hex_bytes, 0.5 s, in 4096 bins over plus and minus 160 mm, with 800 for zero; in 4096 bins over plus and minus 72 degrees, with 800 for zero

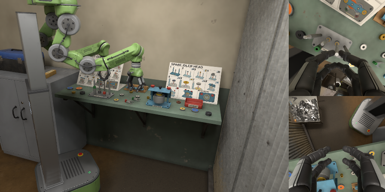R -41 456 1248, 0 100 0, -88 0 47, 29, tips 18 -23 147, 18 22 146, -18 22 146, -18 -23 146. L -299 480 1521, -1 100 0, 99 2 15, 6, tips 18 10 147, 18 -12 147, -18 -5 145, -18 6 145. Base. Camera 626, 2 37 93, 100 -4 0

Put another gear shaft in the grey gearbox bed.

800800800800800800C478008008008008008008008008008008008007FF802853800800800FFF800800800800800800800800800800800800800800800
